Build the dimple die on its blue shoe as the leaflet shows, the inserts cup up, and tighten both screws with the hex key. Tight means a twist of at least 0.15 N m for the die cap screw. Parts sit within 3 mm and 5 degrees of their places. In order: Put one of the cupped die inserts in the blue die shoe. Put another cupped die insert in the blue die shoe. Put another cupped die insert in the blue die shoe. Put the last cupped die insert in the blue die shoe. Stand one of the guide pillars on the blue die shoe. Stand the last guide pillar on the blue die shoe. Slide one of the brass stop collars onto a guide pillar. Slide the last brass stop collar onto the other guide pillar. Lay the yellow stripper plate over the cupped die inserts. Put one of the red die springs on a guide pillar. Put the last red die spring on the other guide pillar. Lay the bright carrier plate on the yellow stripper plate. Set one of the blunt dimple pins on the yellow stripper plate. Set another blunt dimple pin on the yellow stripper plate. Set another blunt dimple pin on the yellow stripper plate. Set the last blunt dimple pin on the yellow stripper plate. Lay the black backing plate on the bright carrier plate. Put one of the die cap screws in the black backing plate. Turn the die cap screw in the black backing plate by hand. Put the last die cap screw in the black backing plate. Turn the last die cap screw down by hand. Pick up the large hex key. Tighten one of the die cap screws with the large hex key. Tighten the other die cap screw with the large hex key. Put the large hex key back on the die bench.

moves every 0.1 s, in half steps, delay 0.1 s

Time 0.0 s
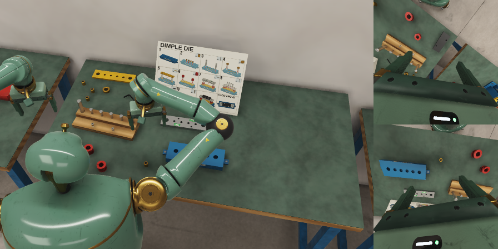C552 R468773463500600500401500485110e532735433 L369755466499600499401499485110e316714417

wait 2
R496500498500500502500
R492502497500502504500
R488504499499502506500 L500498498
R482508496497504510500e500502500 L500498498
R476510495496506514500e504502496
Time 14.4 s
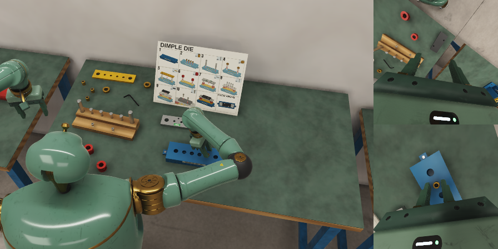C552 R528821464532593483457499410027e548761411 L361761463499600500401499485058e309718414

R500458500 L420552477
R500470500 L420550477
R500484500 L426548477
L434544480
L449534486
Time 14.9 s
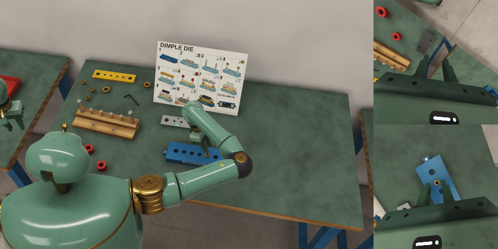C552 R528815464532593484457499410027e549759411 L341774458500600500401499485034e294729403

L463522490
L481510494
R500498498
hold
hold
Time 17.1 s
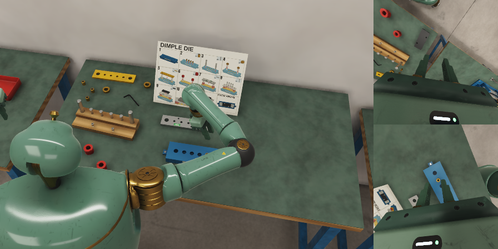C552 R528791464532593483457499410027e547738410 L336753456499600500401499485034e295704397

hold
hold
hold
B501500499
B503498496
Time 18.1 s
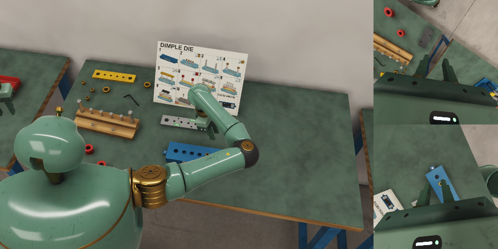C552 R538791463531593482451499413027e553738408 L345753467499600499400499491034e301705410

B520486465
B522484461
B524482457
B526480454
B528480452
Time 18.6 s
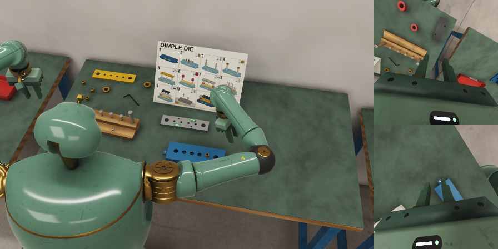C552 R557791458529593478440499420027e567738400 L367753487499600499400499504034e318705440

B528479451
B528479450
B529479450
B529479450
B528479451
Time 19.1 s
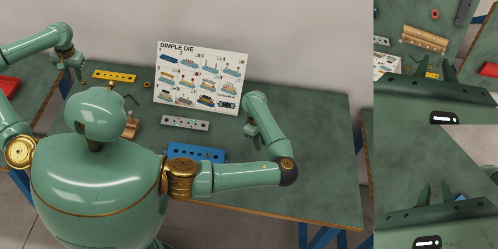C552 R586791446524593472425499433027e582738389 L405753513499600499403499524034e345704473

B527480453
B526481455
B524482458
B522484462
B520485466
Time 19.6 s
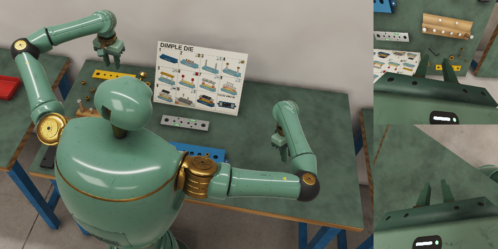C552 R607791432519593469416499446027e594738377 L439753527499600499408499539034e373704498

B517487470
B514490475
B512492480
B509494485
B505496491
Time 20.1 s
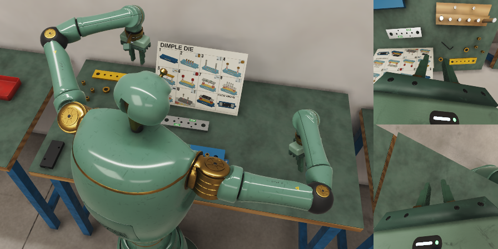C552 R616791424516593468412499453027e600738369 L457753532499600500412499547034e390704509

hold
hold
hold
hold
hold
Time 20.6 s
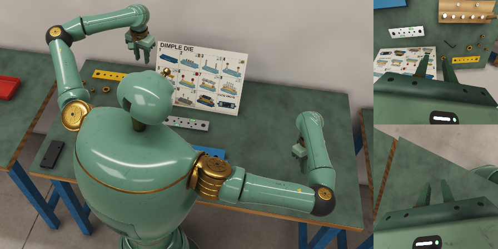C552 R617791423516593467411499454027e600738369 L459753533499600500412499548034e391705509

hold
hold
hold
hold
hold
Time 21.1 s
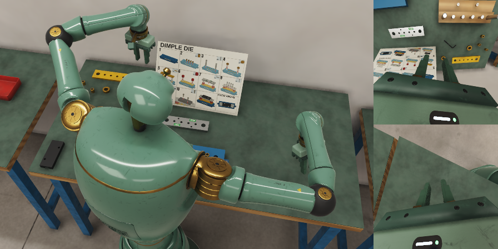C552 R617791423516593467411499454027e600738369 L460753533499600500412499548034e391705509

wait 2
L475518511498514502500
L451540523496528504500
L430556532493538505500
L419562537493542505500
L417564539493544505500
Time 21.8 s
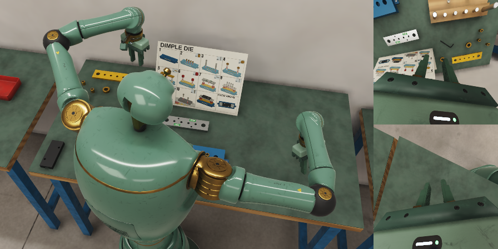C552 R617791423516593467411499454027e600738369 L449762538496600496424499565034e384714509

L417566539495546507500
L417566541495546507500
L415566540497546510500
L415564540497546510500
L417564541497546510500
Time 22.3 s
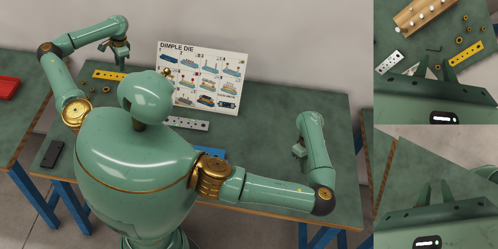C552 R617791423516593467411499454027e600738369 L425781550486599494461500592034e376725507

L417564543499546508500
L417566543501546508500
L417566543501546510500
L416566545501546510500
L418564545503548510500
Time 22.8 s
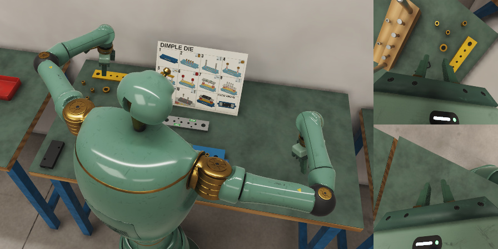C552 R617791423516593467411499454027e600738369 L405797560478598499498501600034e372734504

L418564545503548508500
L418564545505546509500
L418564547505546509500
L422560545505544509500
L431556542507542507500
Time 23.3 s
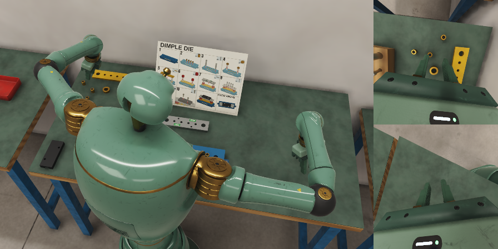C552 R617791423516593467411499454027e600738369 L381817573472595511543502590034e371741503

L446544534507534505500e504514502
L463530524506524505500
L482514514504512502500
hold
hold
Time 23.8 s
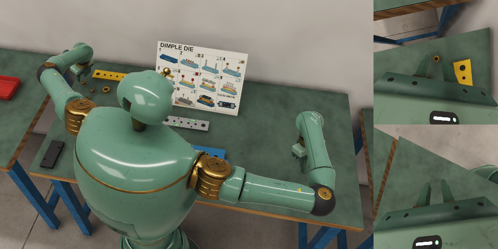C552 R617791423516593467411499454027e600738369 L372824579472594519559501581034e372743503

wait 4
L502498500
hold
hold
L500500500
hold
hold
hold
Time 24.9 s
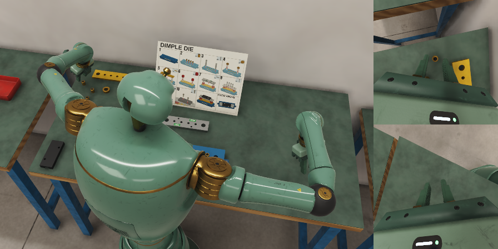C552 R617791423516593467411499454027e600738369 L373824579472594519559501581034e372743503

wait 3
L500518502
L498538502
L500542502
L500530502
L500516500
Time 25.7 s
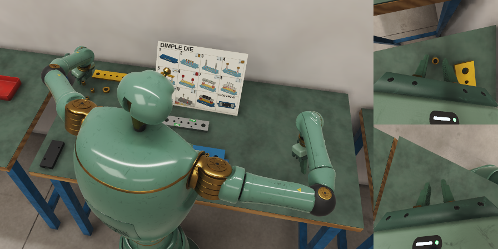C552 R617791423516593467411499454027e600738369 L373832580472594519559501581034e376747505

hold
L500500498
L500500498500500500466
hold
hold
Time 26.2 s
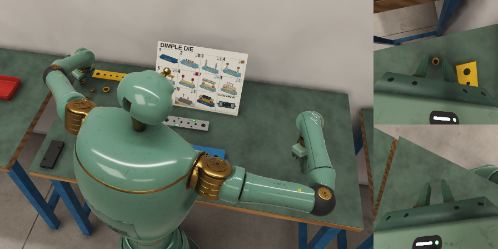C552 R617791423516593467411499454027e600738369 L373832579472594519559501581017e376748505

hold
L500498500
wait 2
L507472495
L518446486500498500500
L542450465500492500500
L569470444498486500500
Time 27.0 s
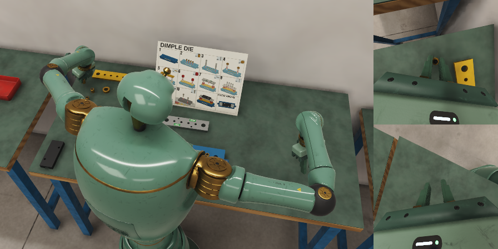C552 R617791423516593467411499454027e600738369 L377825576472594519557500582016e371743502

L584484433498484500500
L586490433498484500500
L586494433498484500500e505490507
L586494431498482500500
L588494432498482500500
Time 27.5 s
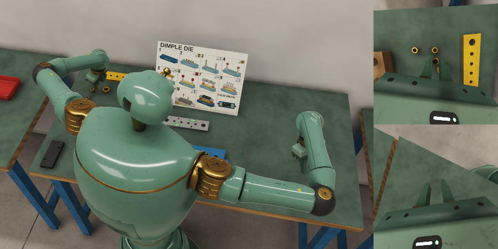C552 R617791423516593467411499454027e600738369 L397822560469594515546500589016e370740502

L589496430498484500500
L586494431500484502500
L588494432500482502500
L588494432498482500500
L588494432498484500500
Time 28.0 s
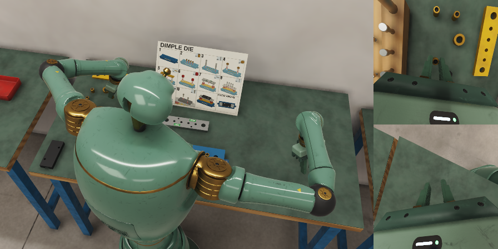C552 R617791423516593467411499454027e600738369 L422820541467594510530500595016e378742507

L588494432498484500500
L588494432498484500500
L588494432500484500500e571494530
L588494432500482500500
L588492434500482500500
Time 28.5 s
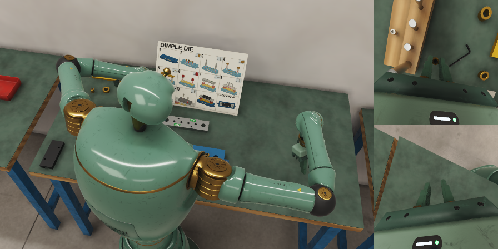C552 R617791423516593467411499454027e600738369 L442819524466594506517500599016e395741515

L586492433498484500500
L586494433498484500500
L586494433500484500500
L586494433500484498500
L586494433500484498500
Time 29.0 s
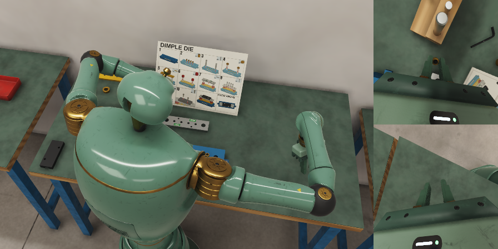C552 R617791423516593467411499454027e600738369 L467817505465594500500500600016e419740518

L588494432498484500500
L588492432498484500500
L588492434500484498500
L586492433500484498500e586506472
L586494433500484498500
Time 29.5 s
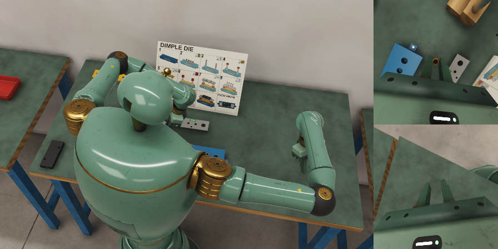C552 R617791423516593467411499454027e600738369 L490816487465593495485500599016e445740513

L588494434500484498500
L588494434500484498500
L586496435500484498500
L577510441500484498500
L566524449500488498500
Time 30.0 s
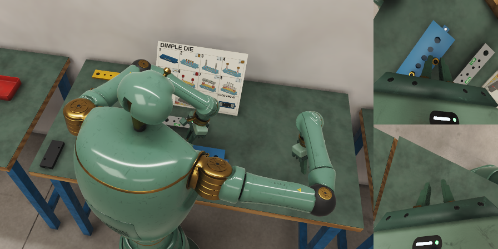C552 R617791423516593467411499454027e600738369 L511815471466593491472499596016e466741500

L540536470500494498500
L515540490500498498500
L502526500
hold
hold
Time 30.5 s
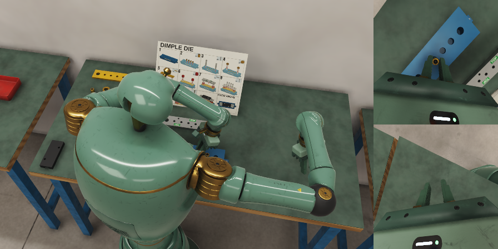C552 R617791423516593467411499454027e600738369 L518822465467594489468500595016e471746494

L498500500
hold
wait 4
L500506498
L500512498500498500500
L500514498
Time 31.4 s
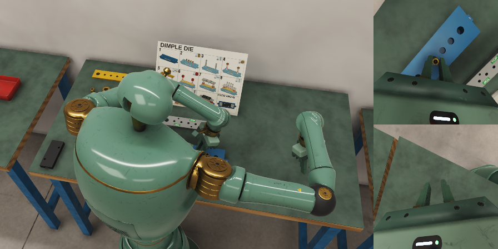C552 R617791423516593467411499454027e600738369 L518823465467594489468500595016e471747494

L500512498
L500510500
L500508500
hold
hold
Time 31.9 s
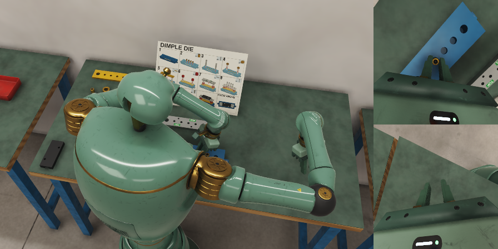C552 R617791423516593467411499454027e600738369 L518826465467594489467500595016e471749493

hold
L500506500
L500510500
L500508500
hold
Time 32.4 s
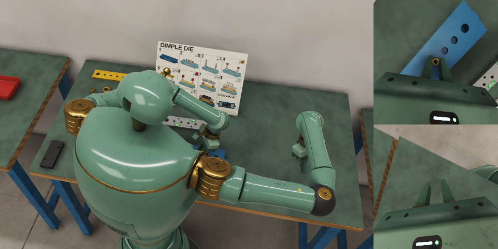C552 R617791423516593467411499454027e600738369 L518827465467594489467500595016e472750493

hold
L500502500500500500510
L500500500
hold
hold
hold
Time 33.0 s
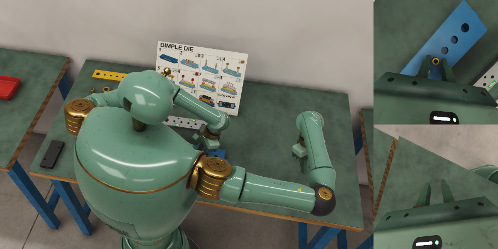C552 R617791423516593467411499454027e600738369 L518827465467594489467500595026e472750493

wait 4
L496500498
hold
hold
hold
L496468504
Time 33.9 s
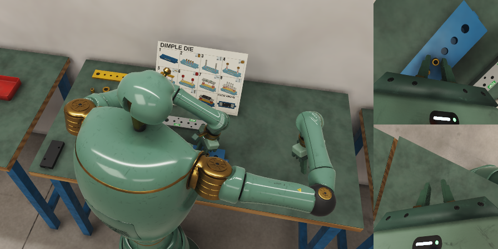C552 R617791423516593467411499454027e600738369 L518827465467594489467500595026e471750493

L489442509500500500507
L461446528500502500500
L432468548
L414486563500502500500
L410498566500504500500e413496556
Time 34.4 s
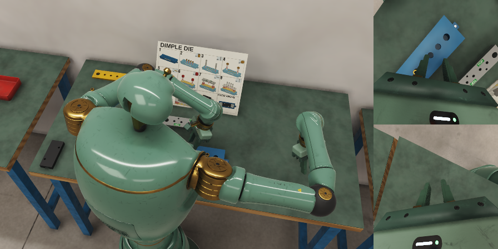C552 R617791423516593467411499454027e600738369 L506818474467594490469500595033e459741505

L410502566
L410504564498504502500
L408504564500504502500
L408506566500504502500
L410504566
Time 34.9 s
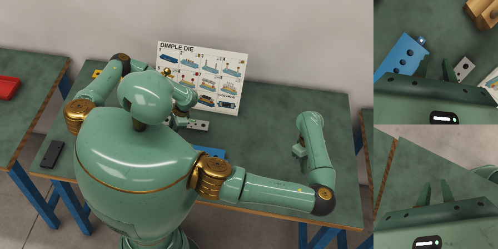C552 R617791423516593467411499454027e600738369 L480819493467594490472500596033e435741516

L410504566500504502500
L410504564
L410504564500504502500
L410504564e408504495
L410504564502504500500
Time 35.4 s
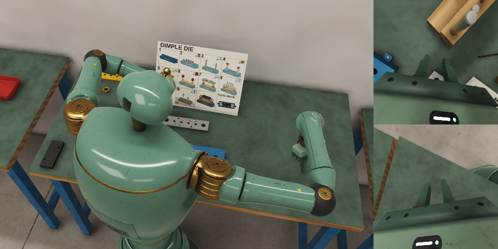C552 R617791423516593467411499454027e600738369 L457820511466594490475501597033e410740518

L410504564502504500500
L412504564
L412504564500502502500
L412504564500504502500
L412504564502504500500
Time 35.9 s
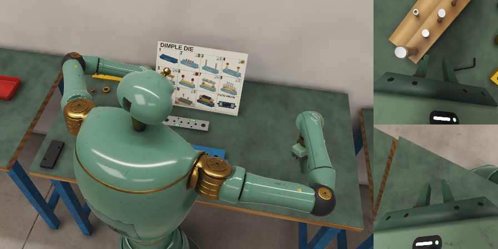C552 R617791423516593467411499454027e600738369 L436821527466594491478501597033e391740513

L412504564502504500500
L412504564
L412504564500504500500
L412502566502504500500
L410502566502504500500
